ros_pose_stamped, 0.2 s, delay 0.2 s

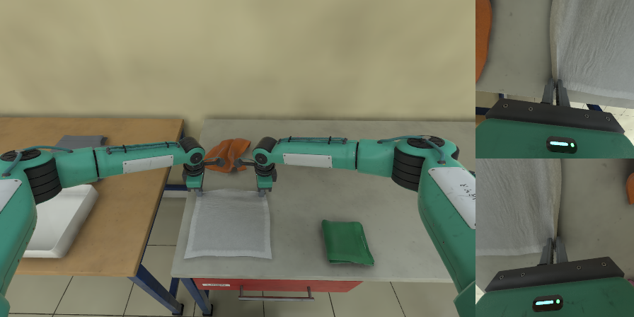R 603 -91 815, -5 0 -100, 100 2 -5, 7. L 605 144 815, -5 -1 -100, -100 0 5, 7. Base. Head 0 46. Camera 137 0 1485, 69 0 -72, 0 -100 0
right_pose: {position: {x: 0.6033, y: -0.0905, z: 0.8150}, orientation: {x: -0.701, y: -0.712, z: 0.020, w: 0.019}}
right_gripper: {position: 0.0067}
left_pose: {position: {x: 0.6054, y: 0.1441, z: 0.8147}, orientation: {x: 0.706, y: -0.707, z: -0.014, w: 0.022}}
left_gripper: {position: 0.0066}
base: {forward: 0.0000, left: 0.0000, turn_left: 0.000}
head: {pan: -0.002, tilt: 0.799}

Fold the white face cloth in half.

right_pose: {position: {x: 0.5973, y: -0.0908, z: 0.8297}, orientation: {x: -0.704, y: -0.710, z: 0.008, w: 0.008}}
right_gripper: {position: 0.0076}
left_pose: {position: {x: 0.5990, y: 0.1447, z: 0.8284}, orientation: {x: 0.707, y: -0.707, z: -0.010, w: 0.010}}
left_gripper: {position: 0.0076}
